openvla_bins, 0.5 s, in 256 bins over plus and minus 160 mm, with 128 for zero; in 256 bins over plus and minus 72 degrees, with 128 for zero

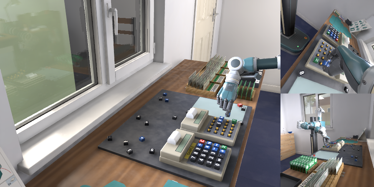R 406 90 1167, 0 91 41, -53 35 -77, 7, tips 15 31 124, 16 60 125, 7 45 63, -10 43 56, -22 42 51. Base. Camera 1413, -1 -91 -42

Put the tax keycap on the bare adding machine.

129 134 127 128 124 127 0 128 128 128 128 128 128 128 128 128 128 128 128 128 128 128 128 128 128
